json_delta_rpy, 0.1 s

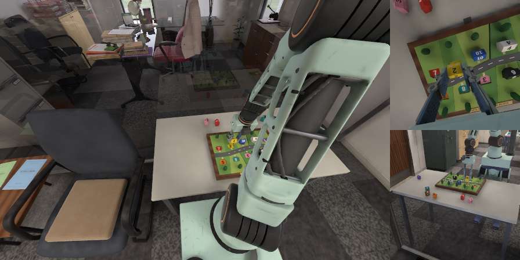R 396 -136 820, 15 1 -99, -1 -100 -1, 33. Base. Camera -4 126 1412, 63 -8 -77, -12 -99 0

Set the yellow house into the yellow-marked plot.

{"arm": {"position": {"x": 0.3, "y": 0.1, "z": -4.2}, "rotation": {"roll": -0.1, "pitch": -0.2, "yaw": 0.1}, "grip": 0.17}}
